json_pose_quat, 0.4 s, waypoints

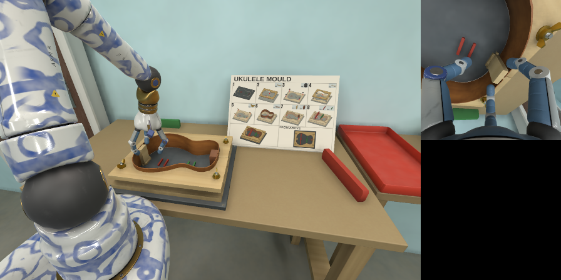R 424 87 83, -1 22 -97, -3 97 22, 69, tips 0 -47 147, 35 20 147, -35 20 147. Base. Camera -117 -280 463, 84 20 -51, 21 -98 -4
{"arm": {"position": [0.424, 0.087, 0.083], "rotation": [0.004, 0.016, -0.993, -0.113], "gripper": 0.069, "thumb": [0.000, -0.047, 0.147], "index": [0.035, 0.020, 0.147], "middle": [-0.035, 0.020, 0.147]}, "base": [0.000, 0.000, 0.000]}

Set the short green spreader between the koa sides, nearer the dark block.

{"arm": {"position": [0.424, 0.087, 0.120], "rotation": [0.002, 0.012, -0.994, -0.113], "gripper": 0.063, "thumb": [0.000, -0.040, 0.147], "middle": [-0.034, 0.020, 0.147]}}
